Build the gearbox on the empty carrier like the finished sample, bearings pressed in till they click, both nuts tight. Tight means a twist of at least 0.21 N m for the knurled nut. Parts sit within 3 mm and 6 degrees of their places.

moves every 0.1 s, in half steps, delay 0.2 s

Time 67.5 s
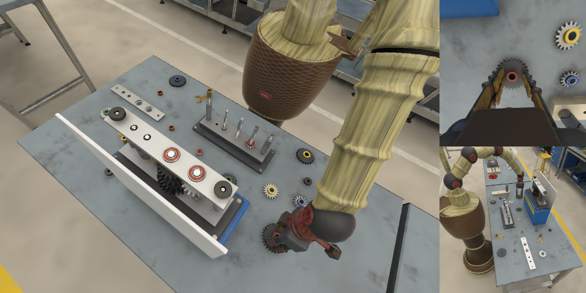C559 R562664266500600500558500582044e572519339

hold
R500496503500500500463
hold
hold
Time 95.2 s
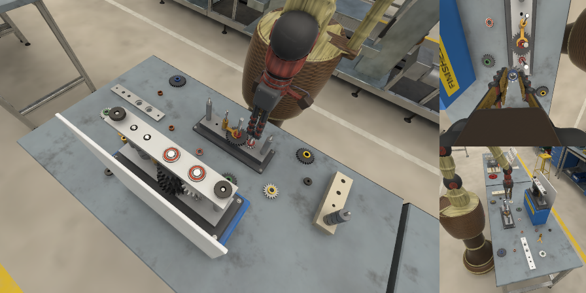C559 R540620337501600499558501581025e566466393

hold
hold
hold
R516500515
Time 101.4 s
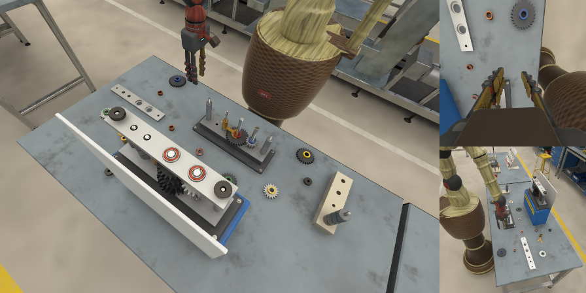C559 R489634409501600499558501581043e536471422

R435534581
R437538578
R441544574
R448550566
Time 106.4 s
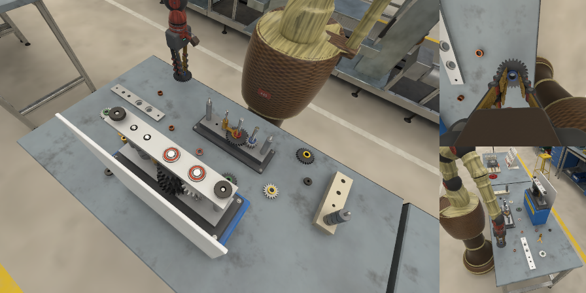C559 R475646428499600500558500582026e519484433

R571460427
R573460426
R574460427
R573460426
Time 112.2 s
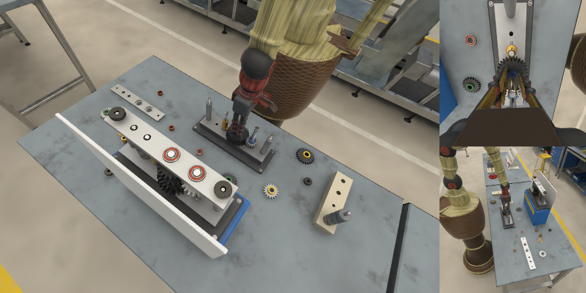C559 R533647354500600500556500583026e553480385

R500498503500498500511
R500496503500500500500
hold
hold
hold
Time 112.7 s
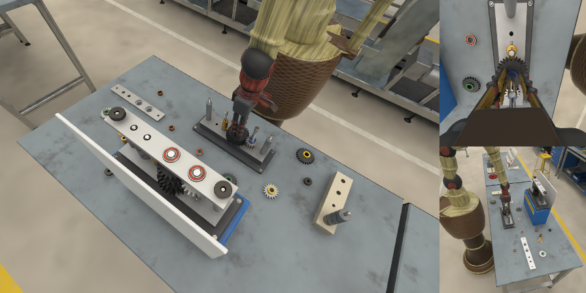C559 R533647354500600500556500583035e553480385

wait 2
R500470503
R500438503
R500406503
R503396500500500500507
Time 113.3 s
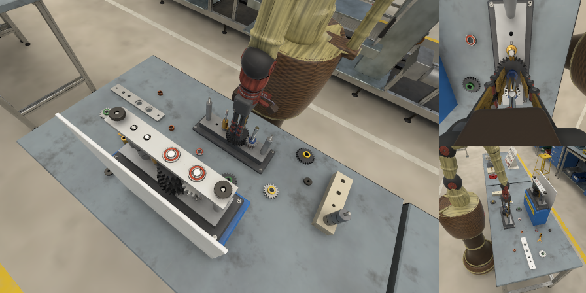C559 R533645354500600500556500583037e553479386

R517416469
R535448437
R549478413
R554494401501502499500
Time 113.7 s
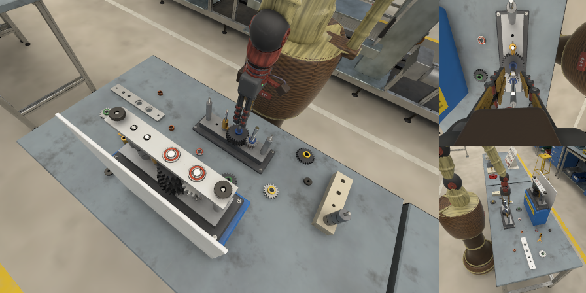C559 R535626352499600499556501583037e562467397

R559504399
R559506402
R559516408
R555530412
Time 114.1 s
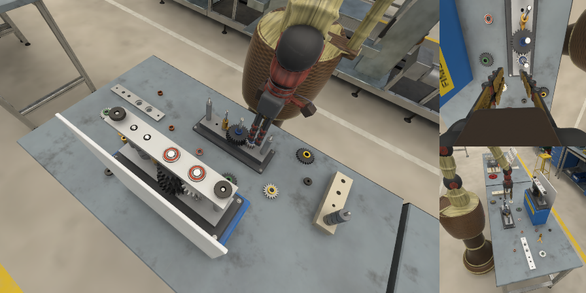C559 R546624332499600501557500582044e568469387

R548552420
R542572430499502499500
R530588449
R520594469496502499500
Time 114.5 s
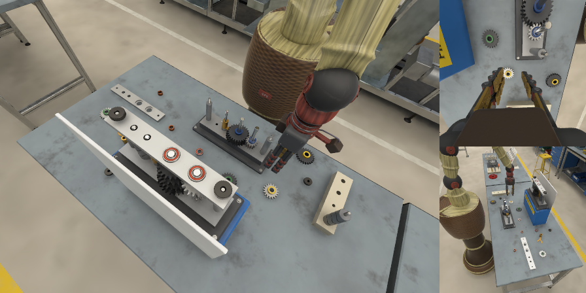C559 R557631313499600501557500582044e572477373

R509580487
R504558498
R502530504
hold
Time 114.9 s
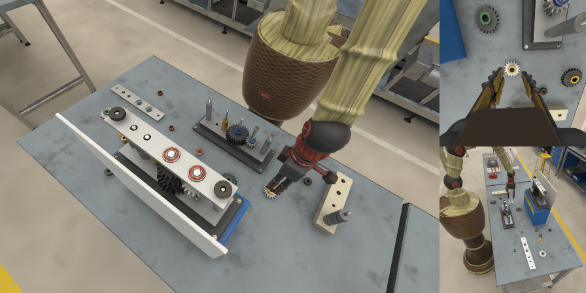C559 R562650304500600501558499582044e572491359

R500496500
hold
hold
hold
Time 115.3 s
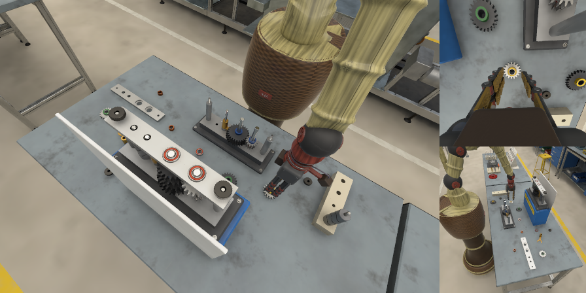C559 R563654304500600500558500582044e572494358

R500520500
R501542499
R503548500
R501534501
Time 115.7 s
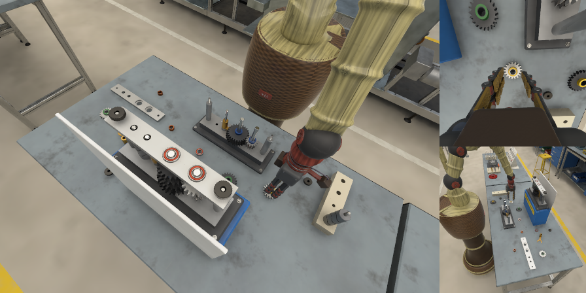C559 R563657304500600500558500582044e572495357

R502516504
hold
hold
R499496504500500500460
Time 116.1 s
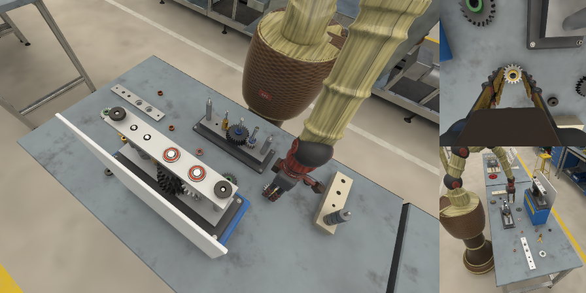C559 R563664303500600500558500582044e571502353

R500496503500500500460
R499496501500500500460
hold
hold
R500498503500500500460
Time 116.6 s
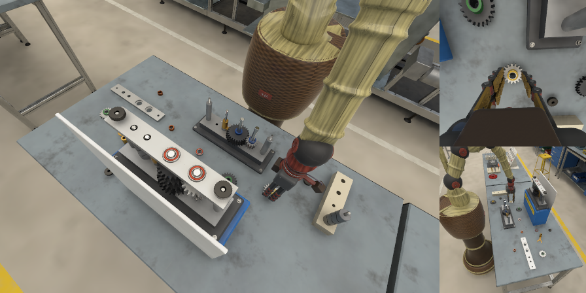C559 R563663303500600500558500582044e572502353

R500498503500500500464
hold
R500496503
hold
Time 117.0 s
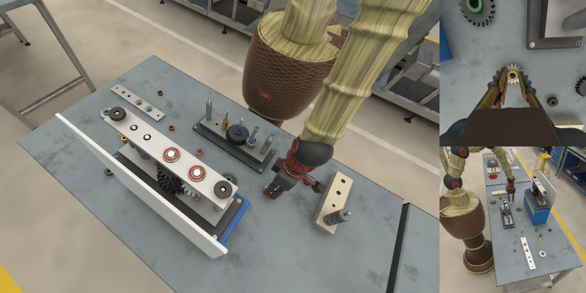C559 R563664303500600500558500582027e572502353

hold
hold
R499472504
R495444509
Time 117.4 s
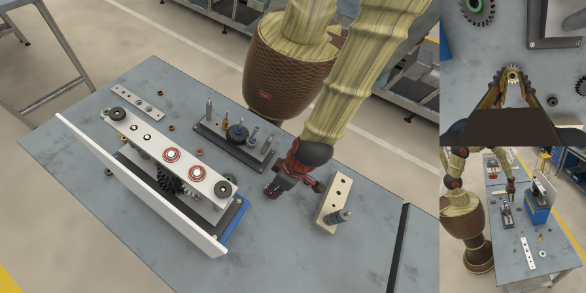C559 R563664303500600500558500582025e572502353

R484420523
R472412542
R463414556
R458420562
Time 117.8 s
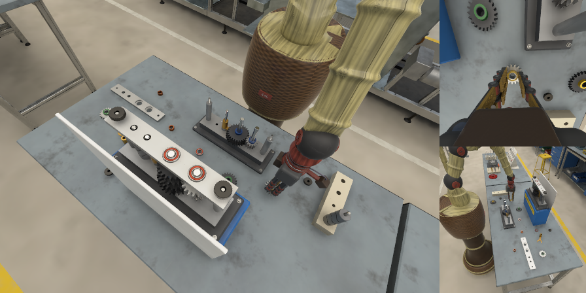C559 R562654305500600500558500582025e571494358

R454426566
R452430568
R451432569
R450434571
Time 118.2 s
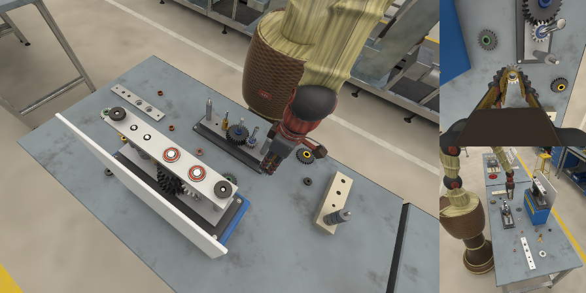C559 R553638317500600499558501582025e568480372

R451436572
R454444569
R462462554
R472482540
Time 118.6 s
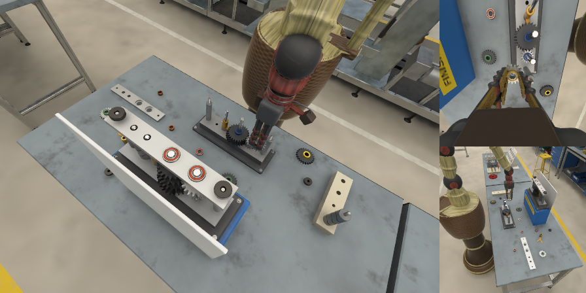C559 R543625332500600499558501582025e566469388

R484492521
hold
R500496503
hold
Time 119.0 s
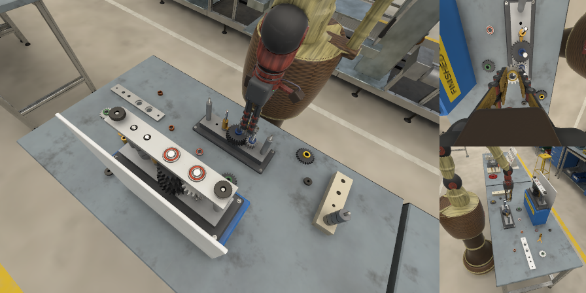C559 R537620340500600500558500582025e565465395

hold
R499496504
hold
R497498506
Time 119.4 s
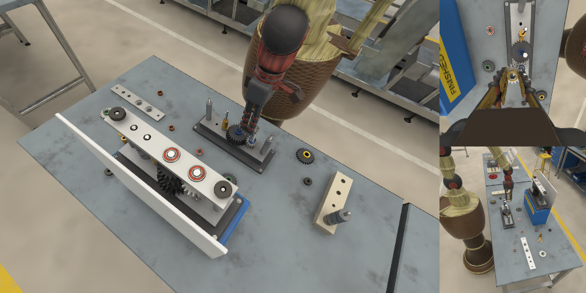C559 R537620340500600500558500582025e565465395

hold
R499496504
hold
hold
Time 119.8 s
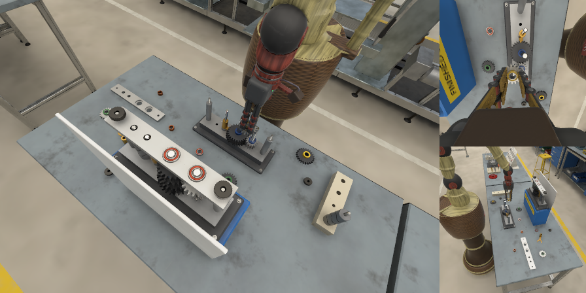C559 R537620341500600500558500582025e565465395

R518498513
R535502524
R542506528
R535508524
R519510515
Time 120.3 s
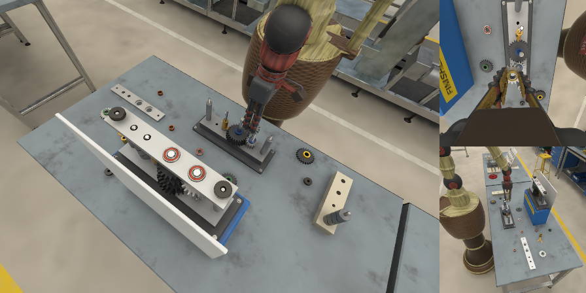C559 R540621343500600500558500582025e567465396

R506512505
R499512501
R500510503
R502508504
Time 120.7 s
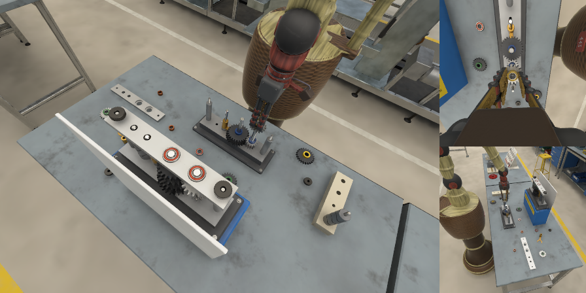C559 R545623345500600500558500582025e568465396

R500506506
hold
R500498503
hold
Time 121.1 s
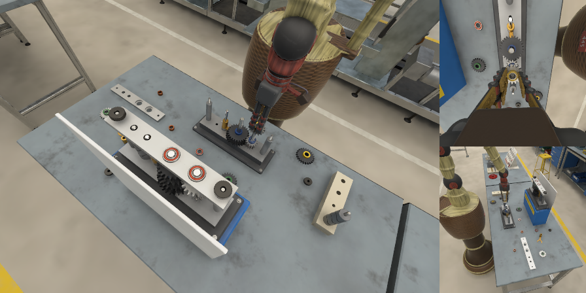C559 R545626345500600500558500582025e567467394

hold
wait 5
R499520501
R499546501
R500560503
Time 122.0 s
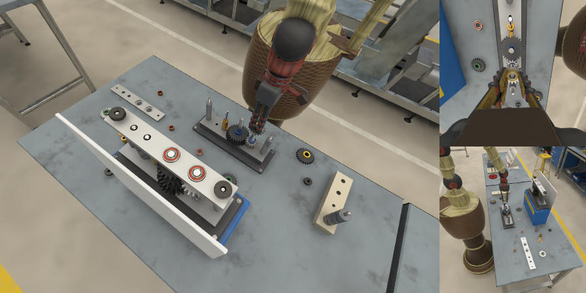C559 R545627345500600500558500582025e567467394

R499556501
R500542503
R500524506
R500508506
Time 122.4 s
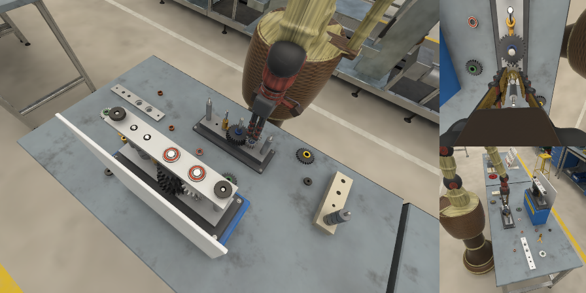C559 R545638345500600501558500582025e563474385

hold
hold
hold
R500498503500500500514
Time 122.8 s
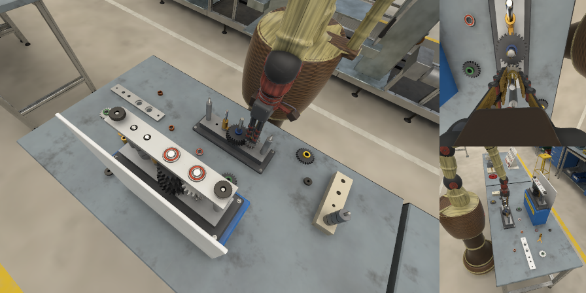C559 R545642345500600500558500582025e562477383

R500496503500500500512
R500496503
hold
hold
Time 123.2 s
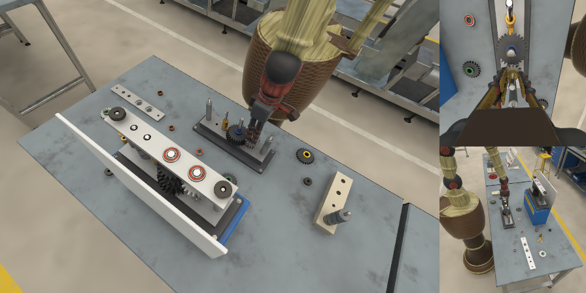C559 R545642345500600500558500582025e562477383

hold
hold
hold
R500470503
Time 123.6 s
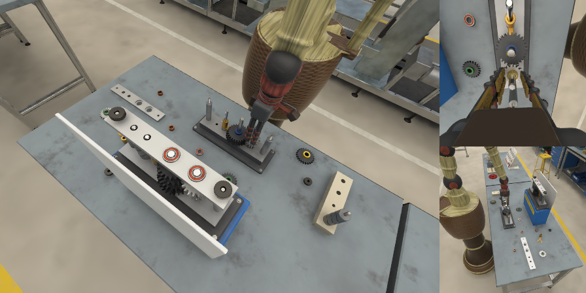C559 R545642345500600500558500582038e562477383

R500440503500500500506
R500410503
R507398504
R537410501
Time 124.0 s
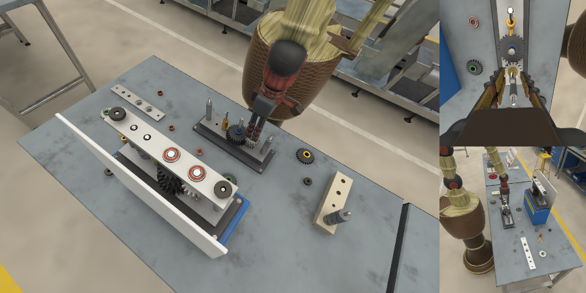C559 R545634345500600500558500582037e564473387

R571438496
R595480494
R604514492
R606536493
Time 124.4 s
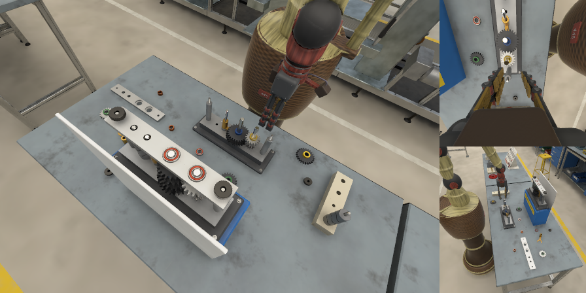C559 R555618345499600500558501582043e573462399

R603542496
R600546499
R599548498
R596558498
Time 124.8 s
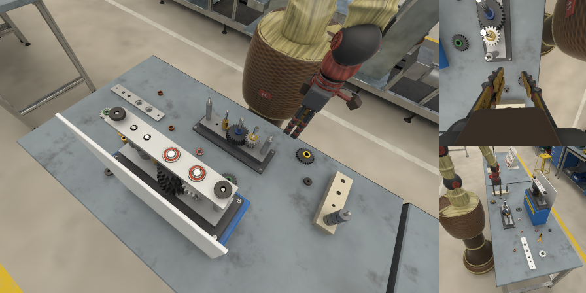C559 R577626343499600501558500582043e582465394

R589566497
R574578499
R557584500
R533574503
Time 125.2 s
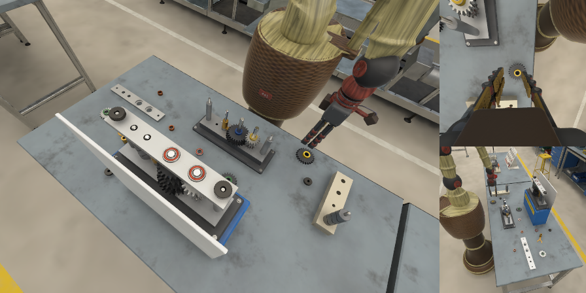C559 R597639342499600501558500582043e592472384

R514552502
R504526504
hold
hold
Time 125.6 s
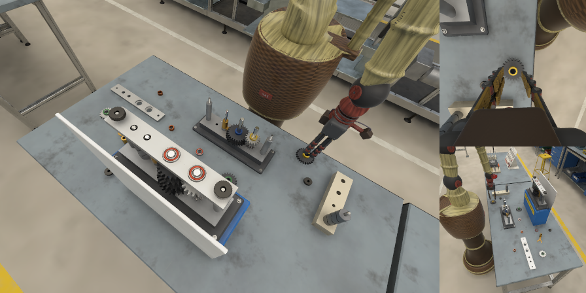C559 R603653341499600501558500582043e598484373

R500498503
hold
hold
R499498501
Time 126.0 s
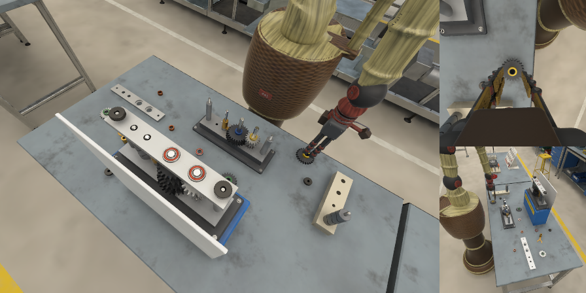C559 R603654342500600500558500582043e598485372

hold
hold
hold
R501520501
R503542500
